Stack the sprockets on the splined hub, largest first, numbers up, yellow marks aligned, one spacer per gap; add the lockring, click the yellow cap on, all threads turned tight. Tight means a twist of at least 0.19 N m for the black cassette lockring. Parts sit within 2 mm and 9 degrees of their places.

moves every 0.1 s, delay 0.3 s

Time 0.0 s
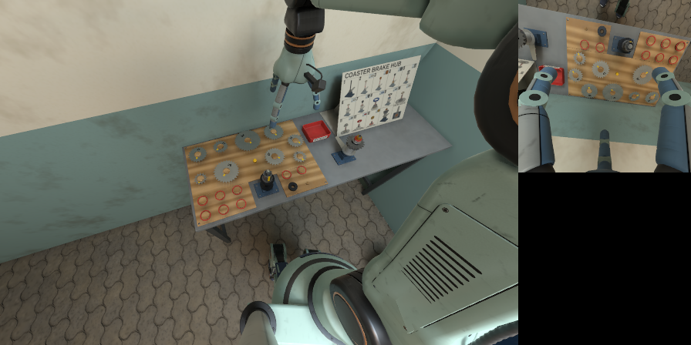C562 R520587349499600500400499504142t500418647i571541647m429541647e547510268

hold
B501502504
B503508516
B505516531
B507523544
B508528554
B509532562
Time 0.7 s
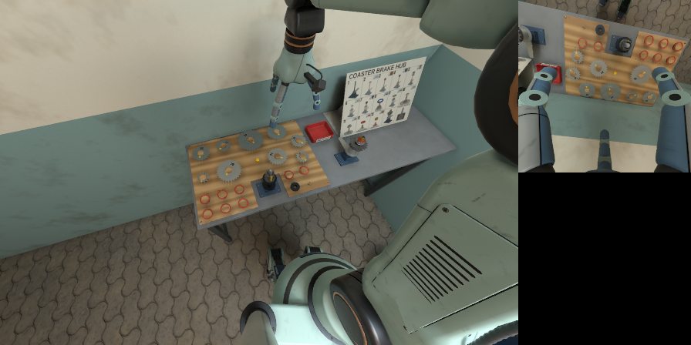C562 R520587349499600500400499503142t500418647i571541647m429541647e548510268

B509532564
B509531562
B508528555
B507523545
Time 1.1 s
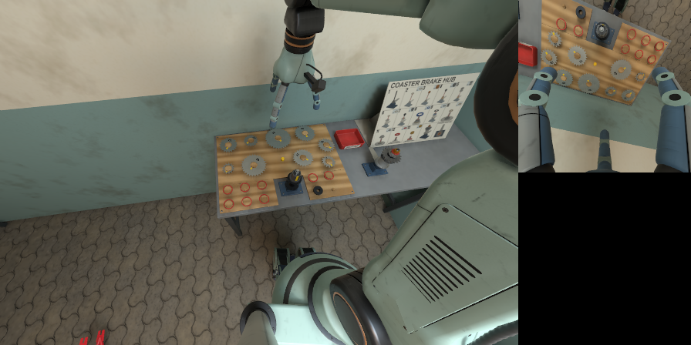C562 R520587349499600500400499503142t500418647i571541647m429541647e550510267

B505517533
B503509518
hold
hold
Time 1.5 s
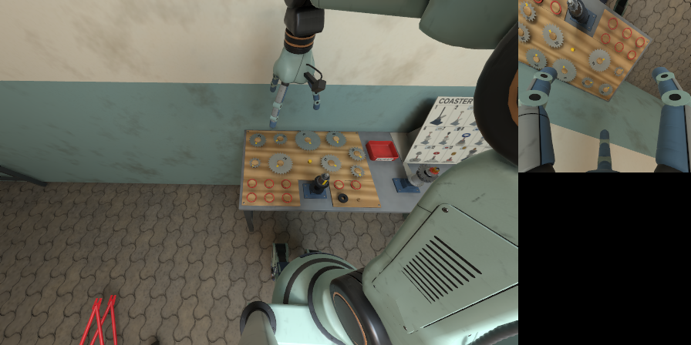C562 R520587349500600499400500504142t500418647i571541647m429541647e549510267

hold
hold
hold
hold
